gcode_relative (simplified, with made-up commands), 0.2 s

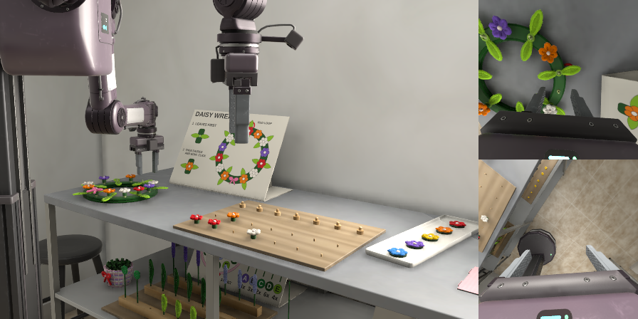R 393 -327 331, 0 0 -100, 0 -100 0, 110. L 157 617 68, -1 0 -100, 81 59 0, 50. Base. Camera 322 -1132 434, 9 98 -18, 100 -9 1

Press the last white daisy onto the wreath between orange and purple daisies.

T1 G91 G1 X0.2 Y-0.3 Z-0.2
T2 G91 G1 X35.0 Y-32.0 Z0.5 A0.0 B0.0 C-7.9 S50.4
